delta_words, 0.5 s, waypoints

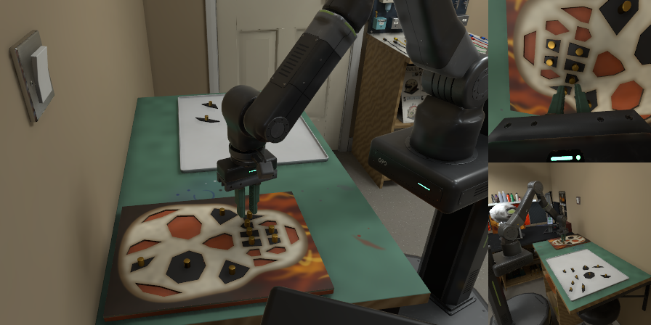R 4 520 689, 0 100 0, -90 0 -44, 17. Base. Camera 571, 0 51 86, 100 0 0

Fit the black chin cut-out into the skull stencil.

R right 21 up 18 away 195 cw 11 open 9 B500500500
